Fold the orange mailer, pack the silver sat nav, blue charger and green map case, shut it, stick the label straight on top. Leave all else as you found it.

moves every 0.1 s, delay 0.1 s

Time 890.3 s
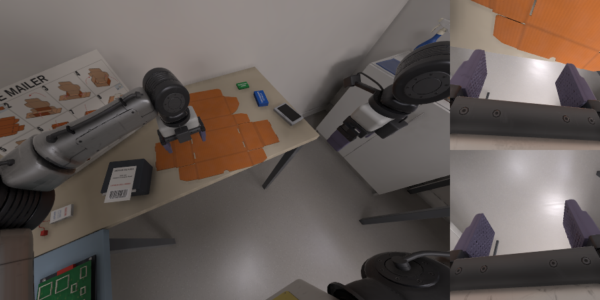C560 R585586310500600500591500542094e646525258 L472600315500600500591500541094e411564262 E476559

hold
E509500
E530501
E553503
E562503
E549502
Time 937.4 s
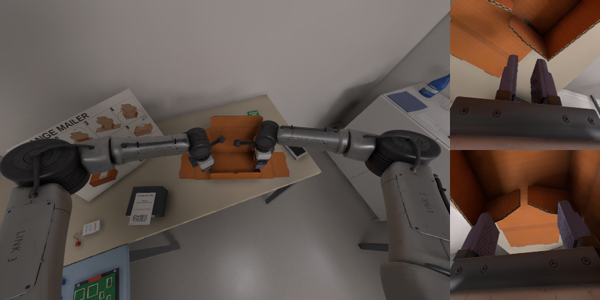C560 R539655328500600500495500600080e610586296 L478649317500600500559500419021e409576280 E491560

L469501506500481501500e482497491
L469503506500482501500e483499491
L469506507500482500500e482501490
L470507507500481500500
L471509507500481500500
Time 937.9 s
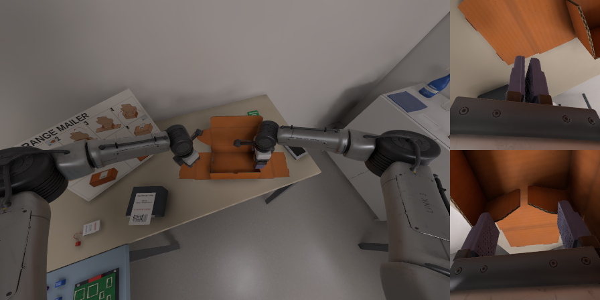C560 R539655328500600500495500600080e610586296 L462650321500600500582500443000e400575275 E491560

L471510507500481500500
L470511508500482500500
L471510508500482500500
L473512507500482500500
L477515505500481500500
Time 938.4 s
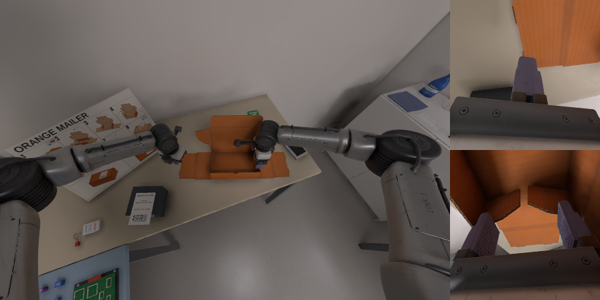C560 R539655328500600500495500600080e610586296 L447656325500600500597500474000e394579271 E491560

L485521503500481500500e500508499
L493524501500482500500e504512501
L498522499500487500500e505512502
L499517498500491500500
hold
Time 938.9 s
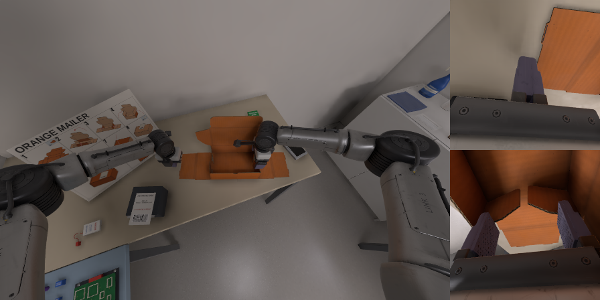C560 R539655328500600500495500600080e610586296 L443667326500600500600500501000e395585270 E491560

L500503499
L500500499500500500500
hold
L500501498
L501508499
L502515499
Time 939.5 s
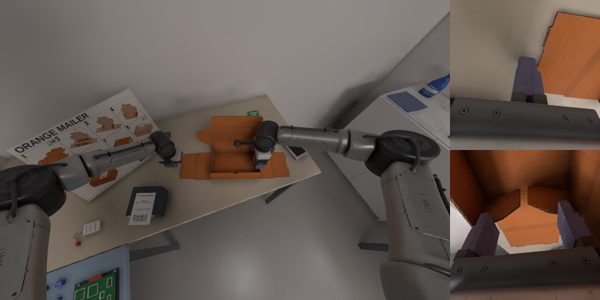C560 R539655328500600500495500600080e610586296 L443667327500600500600500503000e395586270 E491560

L503515499
L503510499
L503504499
L504502499
L507502499
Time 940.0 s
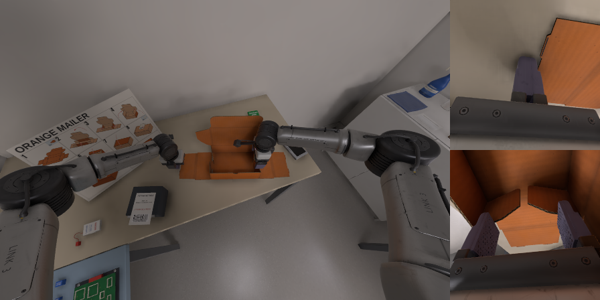C560 R539655328500600500495500600080e610586296 L445672327500600500600500502000e397589271 E491560

L508501498500500499500
L506500498500500492500
L503498498500500485500
L504496498500500480500
L504494498500500480500
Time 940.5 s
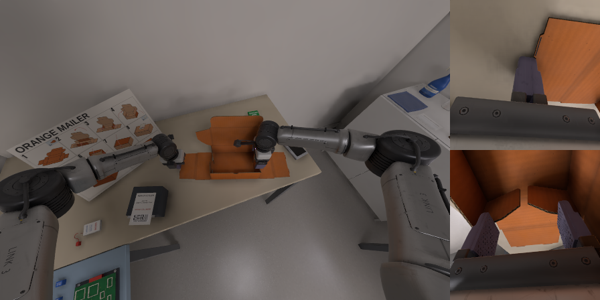C560 R539655328500600500495500600080e611586296 L446672327513599500599487503000e393592268 E491560

L505494498501500480500e486509486
L507495498501500480500
L508495498500500480500
L509495498500500482500
L511494498500500485500
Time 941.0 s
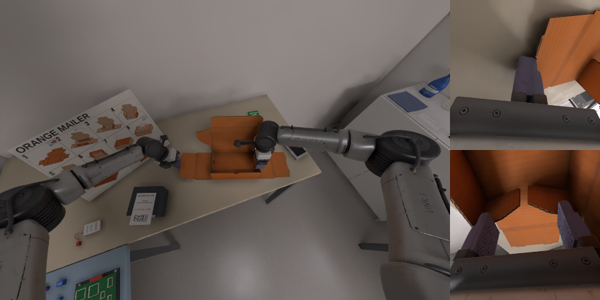C560 R539656328500600500495500600080e611586296 L447669327546589501589454503000e387598260 E491560

L513493499500501489500
L516491499
R502512496 L517487499500500500500
L517476498500500504500
L517465499500500505500e500475509
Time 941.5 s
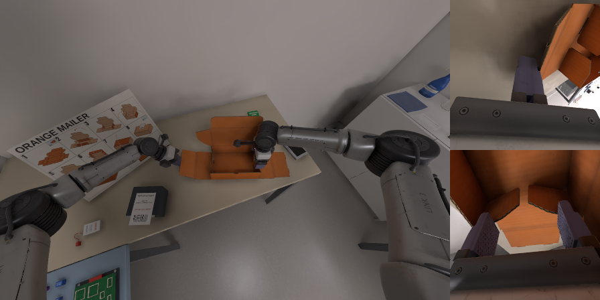C560 R539655328499600500495500600080e610586296 L453663327554584501584446502000e387596261 E491560

L523460499500500505500e504471513
L530460499500500505500e509472516
L538464499e516478519
L540472499500500502500
L527484499
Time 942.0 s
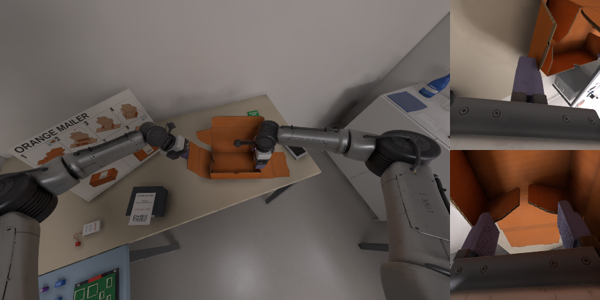C560 R539655328500600499495501600080e610586295 L468643327548588502588452502000e393584269 E491560

L510495499500500501500
hold
R499512496
L504503498500500499535
L509510498
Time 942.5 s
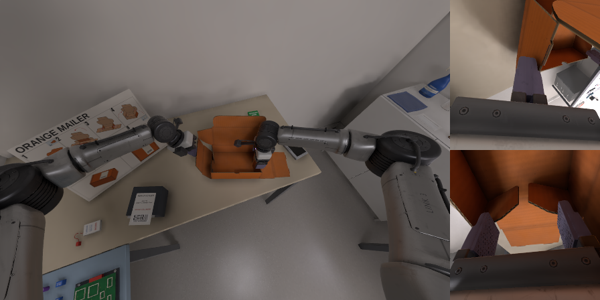C560 R540655328500600500495500600080e611586295 L472640328546589502589454503000e394583270 E491560

L515517498500501499540
L520519498500501499540
L521517497500501499540
L511515498499500499540
R500511494499499500500 L508513498499500500540
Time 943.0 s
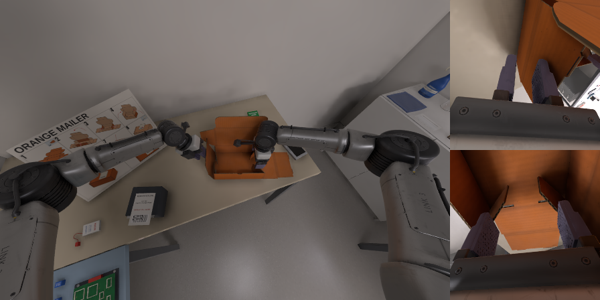C560 R539656329500600500496500600080e610586296 L479647328547588501588453502033e399587273 E491560

L510512498500500501539
L510512498500500503500
L510512498500500504500
L509511498500500504506
L509510498500500507500e516495510
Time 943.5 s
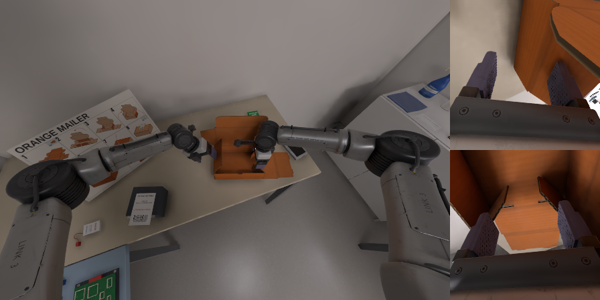C560 R539656329500600500496500600081e610586295 L484652328543590501590457502072e404589276 E491560

L507508498500500511500e517489511
L506507498500500513500e520488512
L504508498499499514494e521490511
L505508497499500516500e525489512
L505508498499500518494e530489513
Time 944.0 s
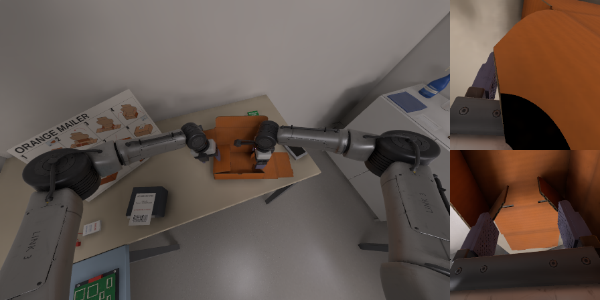C560 R539655329500600500496500600081e610586295 L488655328523597501597477502060e415583282 E491560

L506507498499500519494e534489513
L505508497500500518494
L503513497500500512500
L499519497500500505494
L496524497
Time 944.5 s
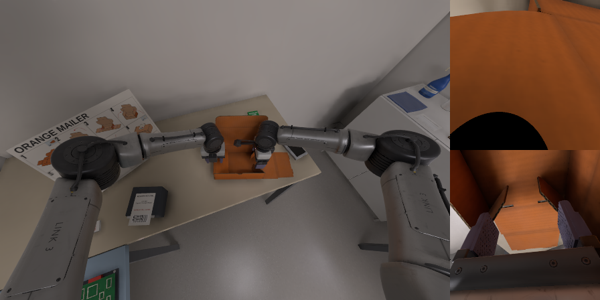C560 R539655329500600500496500600081e610586295 L491659328501600500600499502043e427581286 E491560

L494525497499500501494
L495522497
L494517497
L493513496500500502497
L492510496500500502494
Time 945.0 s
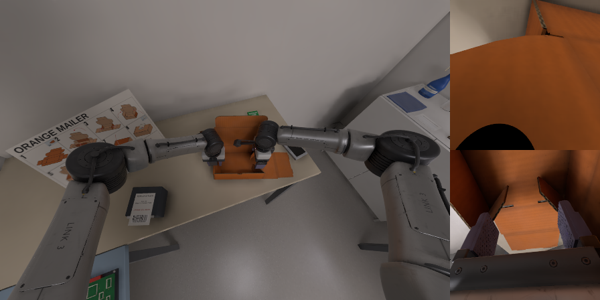C560 R539655329500600500496500600081e610586295 L491666328502600500600498502038e428586285 E491560

L488508496
L485506496499499503494
L483505496
L483504497499500503494
hold
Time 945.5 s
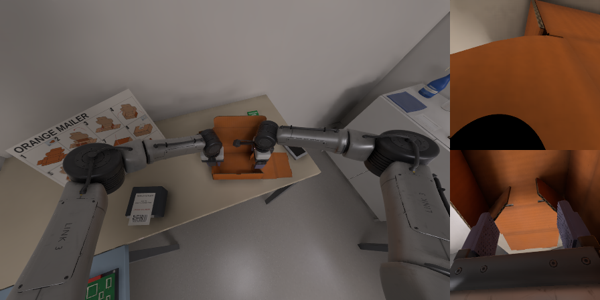C560 R538655328499600500495500600079e610586296 L489666328503600500600497502032e426586285 E491560

hold
L487504498500499503494
hold
L488504499
L489504499499500503494
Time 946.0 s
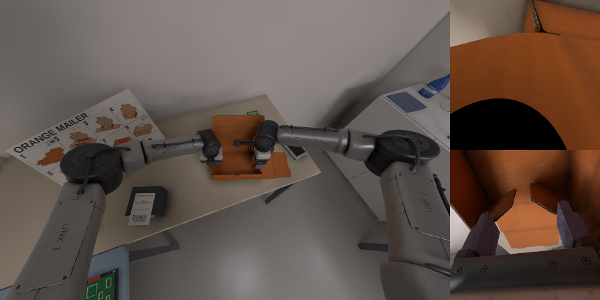C560 R539655328499600499495501600079e610586296 L489666328503600500600497503029e425586285 E491560

hold
L488504499500500503494
hold
L488504499500500503494
hold
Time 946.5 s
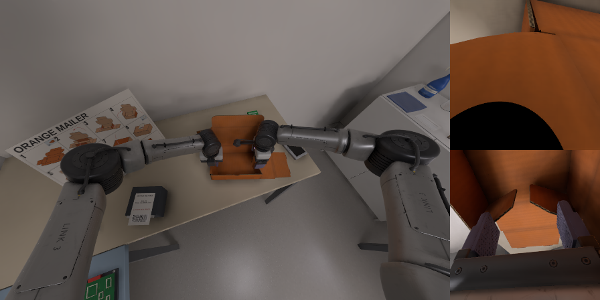C560 R539655328499600499495501600079e610586296 L489666328503600500600497502023e425586285 E491560

hold
hold
L491501499500500503490e501495501
L493498498500500503490
L494498498500500503490
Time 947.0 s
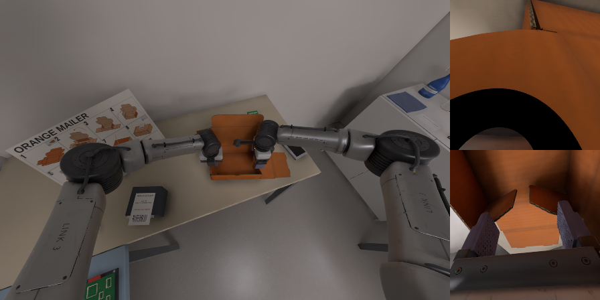C560 R539655328499600499495501600079e610586296 L488666328502600500600498503018e426585285 E491560

L495499498500500502491
L495500498500500502492
R501513495 L496500498500500502492
L497500498500501502493
L498500498500501501494
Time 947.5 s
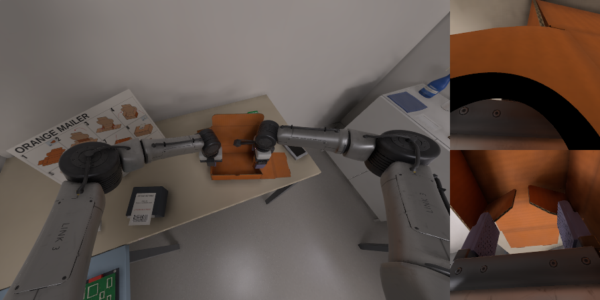C560 R539655329499600499495500600079e610586296 L487665327500600500600500503010e426585285 E491560

L499500498500500501495
L499500498500500500495
L499500498500500500497
hold
L499501498
L499507498
L499512498
L499515498500500500508
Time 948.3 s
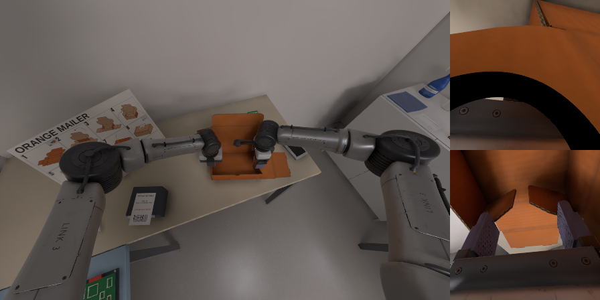C560 R539655329500600500495500600079e610586296 L487666327500600500600500503009e426585285 E491560

L499517498
L500514497499501500508
L500513497
L500513496
L499515496500500500500
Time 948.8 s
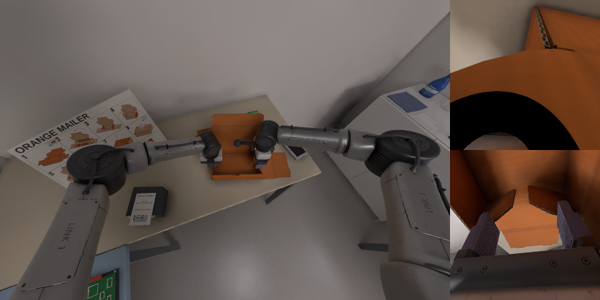C560 R539655329500600500495500600079e610586295 L487670328500600500600500503010e427588285 E491560

L499517496
L499520496
hold
hold
hold
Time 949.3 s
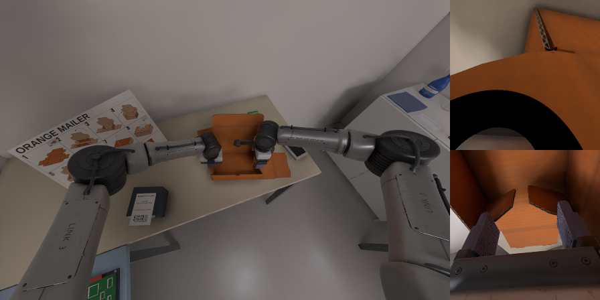C560 R539655329500600500495500600079e610586295 L487670328500600501600500503010e427588285 E491560

L499519495
L499514495
L499510495
L499509495
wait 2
R503505494498500499469 L500509496499500500490
R504497494498501499500
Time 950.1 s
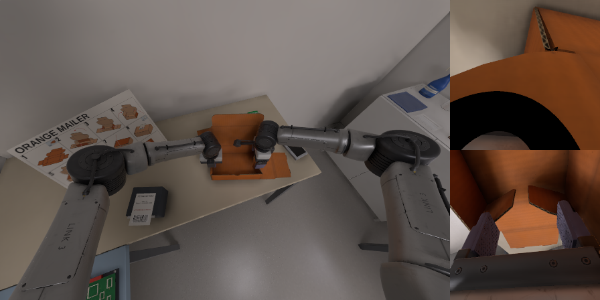C560 R539655328500600499495501600080e610586295 L487670328500600501600500503010e427588285 E491560

R509490496499506500500
R513484500500511500500
R519488501500515500500
R523496501500518500500
R525501500500519500500
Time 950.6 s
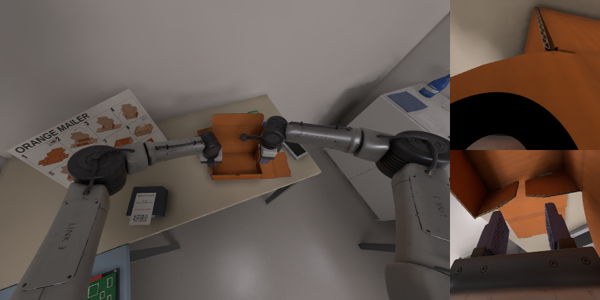C560 R547650328500600499516501599048e617583292 L487670328500600501600500503009e427588285 E491560

R524502501500520500460
R524501501500520500460
R525501501500520499460
R524503500500519499460e514497489
R524505500500519500467e514496489
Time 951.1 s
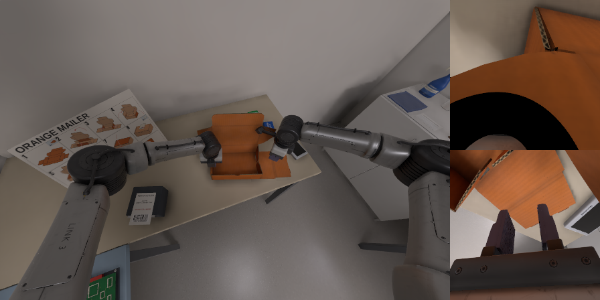C560 R559650329500600499550501587025e625583286 L487670328500600501600500503009e427588285 E491560

R524506500500520500500 Le502502500
R524507500500520500500
R523508499500519500500
R524508499500519500500
R524507499500520500500
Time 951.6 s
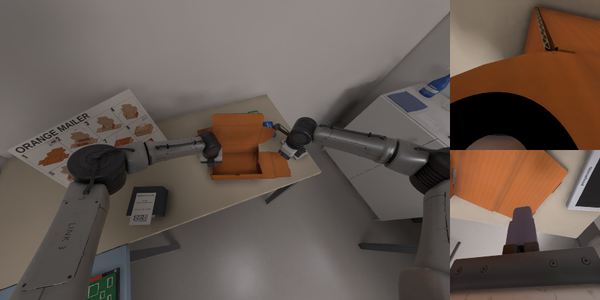C560 R572654330499600499577501564000e632583280 L487670328500600501600500503009e427588285 E491560

R524507499500520499500
R524507499500519499500
R523509500500519500500
R518512500500520500500
R512515499500520500500
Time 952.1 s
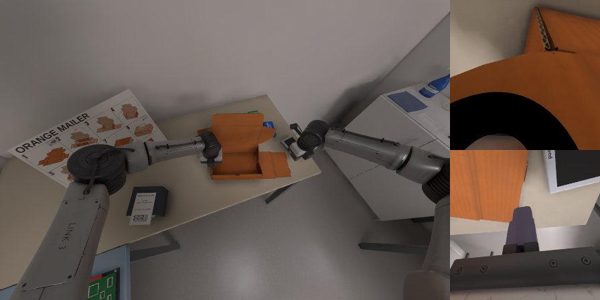C560 R583658331500600500595500533000e636584275 L487670328500600501600500503009e427588285 E491560

R506520498500519500500
R503522498500518500500
R500519499500514500500
R500513499500510500500
R501507499500505500500
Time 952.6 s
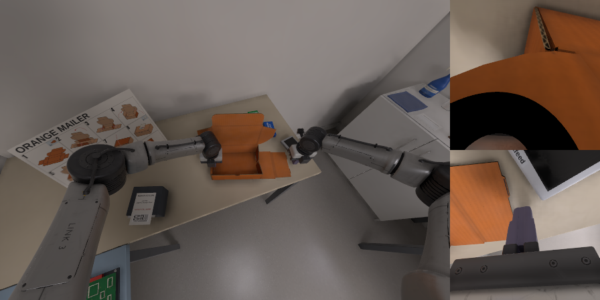C560 R585667331500600500600500505000e635588275 L487670328500600501600500503009e427588285 E491560

hold
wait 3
R500500498
R501500497
hold
R501501498
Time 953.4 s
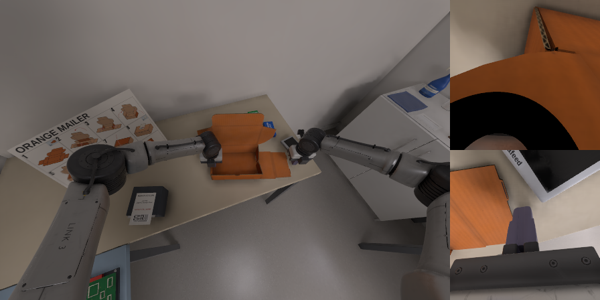C560 R585667330500600500600500504000e636588275 L487670328500600501600500503009e427588285 E491560

hold
hold
R499508498
R498515498
R497515498
R497510498
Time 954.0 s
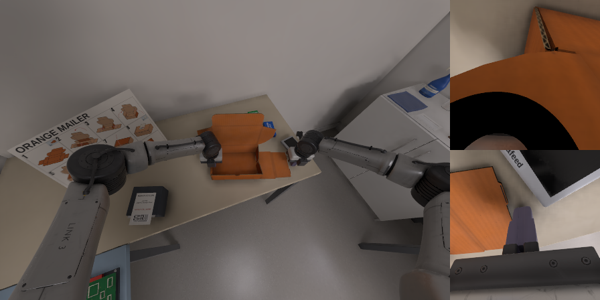C560 R584672330499600500600501504000e634590275 L487670328500600501600500503009e427588285 E491560

R497505498e497499504
R496502499
R493502499
R492501498500499501500
R494499498500499508500
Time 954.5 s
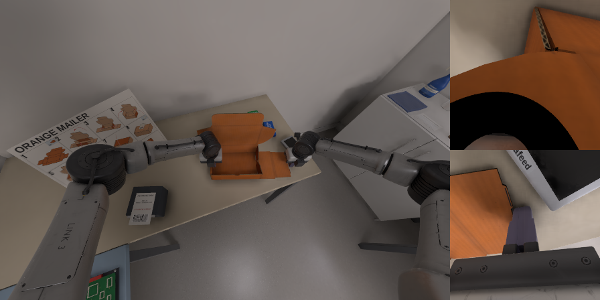C560 R582672330500600500600500504000e633590277 L487669328500600501600500503009e427588285 E491560

R497497498499500515500
R497496498499500519500
R496495498499500520500
R496495498500500520500
R494495499500500520500
